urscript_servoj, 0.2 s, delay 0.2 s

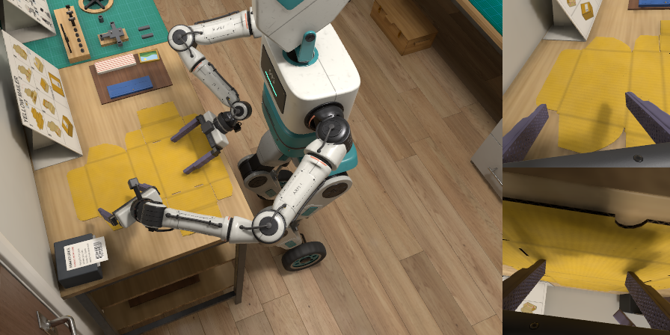R joints 78 14 -120 126 11 -99 120, 435 -29 19, 83 7 -56, -8 100 0, 128. L joints 71 38 -72 68 106 -52 132, 654 120 80, 34 -66 -67, -90 -43 -3, 124. Torso joints 315. Base. Camera 552 903 1424, -20 -49 -85, -95 30 5
servoj([1.3693, 0.2442, -2.0981, 2.1970, 0.1848, -1.7291, 2.0904]) # right
rq_move(1) # right
servoj([1.2306, 0.6586, -1.2506, 1.1943, 1.8487, -0.9149, 2.2967]) # left
rq_move(8) # left
set_torso([0.315])
set_base([0.000, 0.000, 0.0000])

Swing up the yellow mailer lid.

servoj([1.3686, 0.2521, -2.0965, 2.1939, 0.2029, -1.7082, 2.0858]) # right
servoj([1.1816, 0.5691, -1.2480, 1.0257, 1.9347, -0.8758, 2.2539]) # left
set_torso([0.313])
set_base([0.000, 0.000, 0.0002])
